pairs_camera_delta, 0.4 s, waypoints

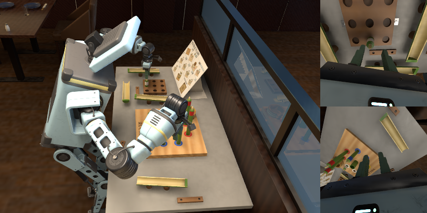R 78 131 1211, 7 67 74, -53 65 -54, 26. L -92 -227 1926, -5 77 64, -18 62 -76, 45. Base. Camera 1193, 5 -77 -64

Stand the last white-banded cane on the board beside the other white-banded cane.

R: position x=+0 y=+0 z=+0 | L: position x=-5 y=-4 z=+9 rotation rx=+0.2 ry=-0.1 rz=+0.0 | base forward=+0 left=+0 turn_left=+0.0
